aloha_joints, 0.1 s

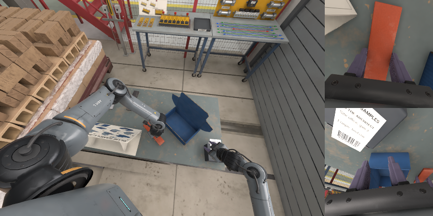R joints 29 31 -44 91 -61 -34 22, 501 -95 134, 26 41 -87, -97 13 -22, 40. L joints 62 34 -116 93 -61 -34 53, 350 262 16, 4 26 -97, 99 -14 0, 50. Torso joints 628. Base. Head 41 62. Camera 208 42 892, 35 31 -88, 66 -75 0
[1.090, 0.597, -2.030, 1.621, -1.070, -0.599, 0.932, 0.53, 0.509, 0.538, -0.765, 1.585, -1.058, -0.589, 0.387, 0.43, 0.628, 0.000, 0.000, 0.000, 0.720, 1.081]

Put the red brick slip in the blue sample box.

[1.096, 0.602, -2.027, 1.633, -1.081, -0.599, 0.939, 0.42, 0.509, 0.537, -0.765, 1.584, -1.057, -0.589, 0.387, 0.43, 0.628, 0.000, 0.000, 0.000, 0.720, 1.081]
